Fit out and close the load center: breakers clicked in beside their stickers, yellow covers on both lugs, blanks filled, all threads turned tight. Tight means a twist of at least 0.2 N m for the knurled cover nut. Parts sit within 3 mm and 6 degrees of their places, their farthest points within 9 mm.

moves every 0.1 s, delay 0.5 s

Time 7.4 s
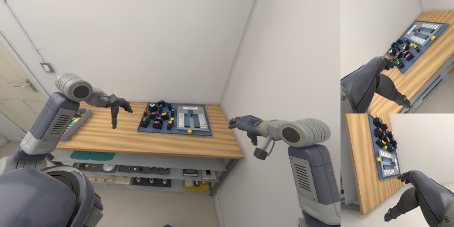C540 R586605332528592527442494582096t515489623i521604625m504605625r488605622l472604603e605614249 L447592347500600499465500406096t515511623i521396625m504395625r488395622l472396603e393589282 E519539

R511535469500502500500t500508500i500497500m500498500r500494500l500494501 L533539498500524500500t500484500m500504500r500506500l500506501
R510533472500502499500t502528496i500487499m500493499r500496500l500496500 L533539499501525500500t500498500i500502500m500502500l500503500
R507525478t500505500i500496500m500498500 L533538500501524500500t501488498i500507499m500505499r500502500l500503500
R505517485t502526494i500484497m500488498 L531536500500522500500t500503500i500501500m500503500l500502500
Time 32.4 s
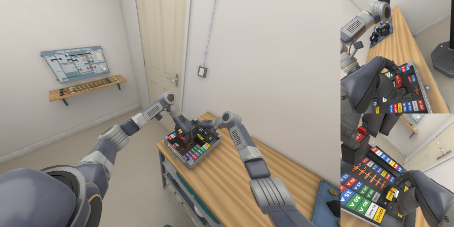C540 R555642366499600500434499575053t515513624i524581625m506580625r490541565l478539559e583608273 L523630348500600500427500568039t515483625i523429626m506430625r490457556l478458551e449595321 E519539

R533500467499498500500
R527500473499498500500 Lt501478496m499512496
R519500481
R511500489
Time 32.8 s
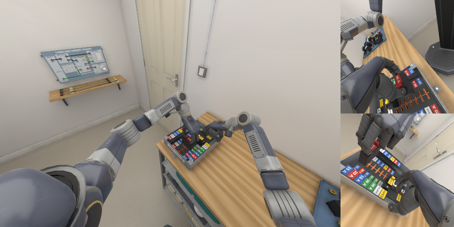C540 R570637353500600501433499574053t515513624i524581625m506580625r490540566l478539559e591614264 L528631348500600500436500577039t515483625i524430625m506430625r490457556l478458551e456592323 E519539

hold
hold
hold
R499499499 L499499498
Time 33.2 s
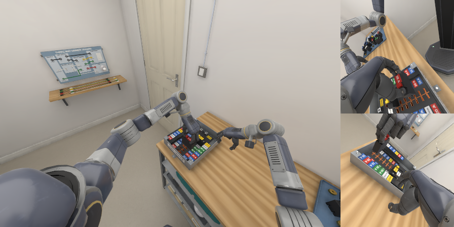C540 R582637342500600501431499572053t515513624i524581625m506580625r490540566l478539559e595618255 L528631348500600500436500577039t515483625i524430625m506430625r490457556l478458551e457592323 E519539

hold
R498499499
hold
hold
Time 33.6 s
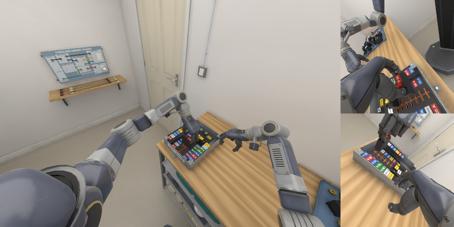C540 R583638341500600500431500572053t515513624i524581625m506580625r490540566l478539559e595618255 L528631348500600500436500577039t515483625i524430625m506430625r490457556l478458551e457592323 E519539

hold
R500499499 L500510498500502500500
L500522496500503499500t502478496
L500530496e502510496
L500532498e503509496
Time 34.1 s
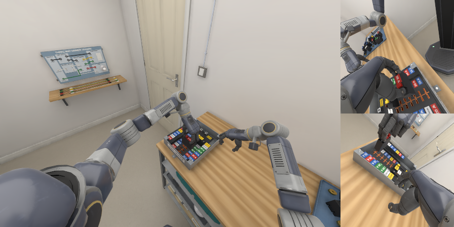C540 R583637341500600500431500572053t515513624i524581625m506580625r490540566l478539559e595618255 L528631348500600500436500577039t515483625i524430625m506430625r490457556l478458551e456592323 E519539

L499527499
L499520499
L499514499
L500512498
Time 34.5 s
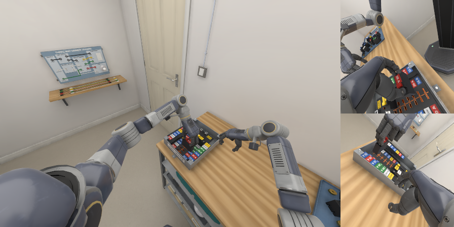C540 R583637341500600500431500572053t515513624i524581625m506580625r490540566l478539559e595618255 L528639347501600500438501579039t515483625i524430625m506430625r490457556l478458551e457595321 E519539

L500512499
L499513499
L499513498t501477495i498509498
L499515498501500500500t501476495m500512496
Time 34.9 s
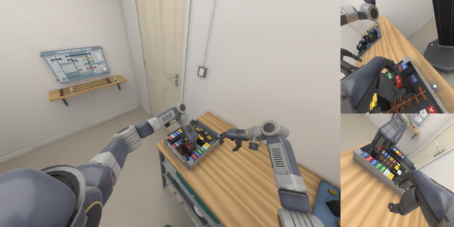C540 R583637341500600500431500572053t515513624i524581625m506580625r490540566l478539559e595618255 L528649347501600500438501579039t516483625i524429625m506430625r490457556l478458551e458598320 E519539

L500516499t501474494i498512497m500513496
L499514500499500500500t502466491i498515496m500516495
L499507500t503460488i498517495m499518493
L499500500t503459487i498518495
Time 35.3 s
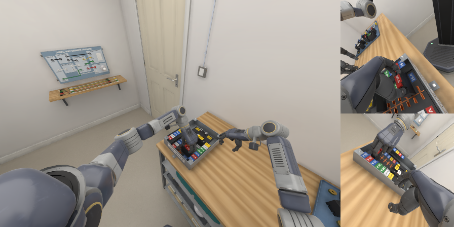C540 R583637341500600500431500572053t515513624i524581625m506580625r490540566l478539559e595618255 L529653348501600500438501579039t516484625i524430625m506430625r490457556l478458551e459600320 E519539

L499498499t503461488i498517495
Lt502465490i499516496m500516494
Lt501472493i499513497m500513495
Lt501478496i499509498m500510497r500499499
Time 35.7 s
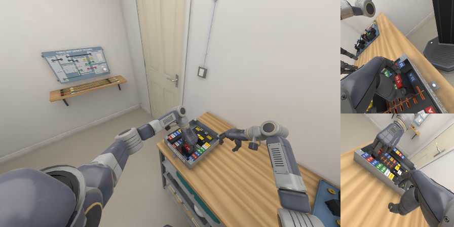C540 R583638342500600500431500572053t515513624i524581625m506580625r490540566l478539559e595618256 L529653348501600501439500579038t516484624i523431625m506431625r490457556l478458551e459600320 E519539

R501499498500501500500 L500499499t500486498i499506499m500507498
R509499493500506500500 Lt500495500i500502500m500503500r499500500
R520500487500513500500 Lt500501500i500499500m500499500r500501500
R533501479500522500500 Lt500501500i500498500m500498500
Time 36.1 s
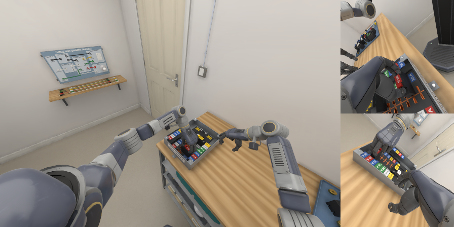C540 R583637341500600500431500572053t515513624i524581625m506580625r490540566l478539559e595618255 L528653347501600500438500579038t516484624i524430625m506431625r490457556l478458551e458600319 E519539

R543500474500528500500 Lt500502499i500497499m500497499
R546500472500530500500e500513472 Lt500503500i500496500m500496500
R546500472500531500500 L499498499t499505500i500492500m500491500r500501502l501502504
R546500472500531500500 L499489499t499502500r500502506l500501503
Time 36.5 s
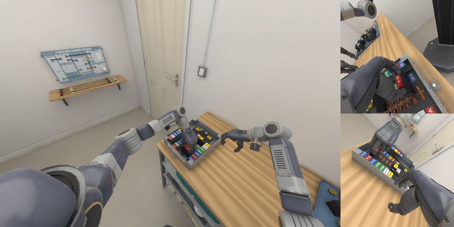C540 R587637338500600500438500579053t515513624i524581625m506580625r490540566l478539559e596620252 L529653347501600500438501579041t516485625i524429626m507430626r490457556l478458551e459600319 E519539

R546500472500531500500 L500478500500499500500t499499500r500501505l501502506e499489506
R546500472500531499500 L504468503500494501500i500498500e499485507
R546500473499530499500 L510464507499487501500t500498500r500500502l500500503e501484507
R546500473499530500500 L517474512499479500500r500500502l500500502
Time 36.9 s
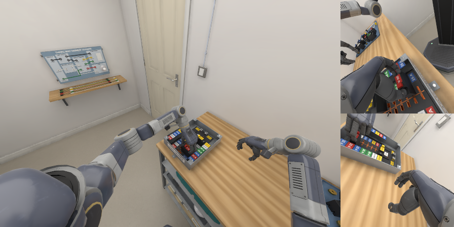C540 R607638327500600500478499598053t515513624i524581625m506580625r490540566l478539559e595626240 L528652347501600500438501579049t516489624i524424625m507425626r490458556l478459551e458600319 E519539

R547500472500531500500 L521489516500473500500t500499500l500500502
R547500472500531499500 L523498517500471500500r500500502l501501502
R546500472499530499500 L523500518500471500500r500500502
R546500472499530499500 L522500518501471500500r500500502
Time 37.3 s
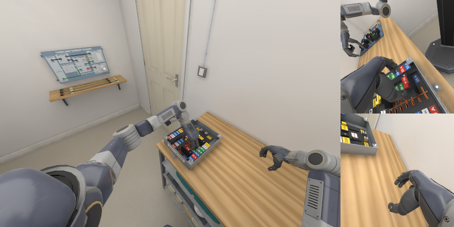C540 R627638316500600500525500597053t515513624i524581625m506580625r490540566l478539559e593629233 L531640349500600500431500572054t515488624i524420625m507419626r490459562l479460557e458595322 E519539

R546500472500531499500 L522500518501471500500r500500502
R546500473500531500500e513491502 L522500517501472499500e507497501
R546500473500531500500 L521500516501473499500
R546499472500531499500 L516499512501479500500
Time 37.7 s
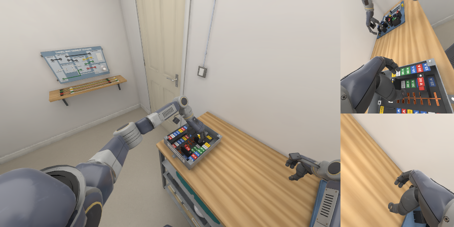C540 R648638304500600500566500575053t515513624i524581625m506580625r490540566l478539559e593629231 L541637357500600499408500538053t515487624i524420625m507419626r490459564l479461559e459594322 E519539

R545499473500530499500 L510499507500486500500
R545499473500530499500 L504499504500492499500
R542499474499529499500
R533499480499523499500
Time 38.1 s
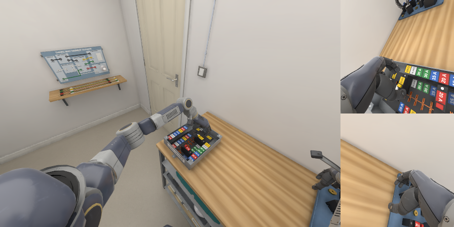C540 R669639292499600500593501537053t515513624i524581625m506580625r490540566l478539559e598626232 L550638365500600500400500496053t515487624i524420625m507419626r490459566l479461559e462594322 E519539

R522499487500516499500
R510499493500508500500
hold
hold
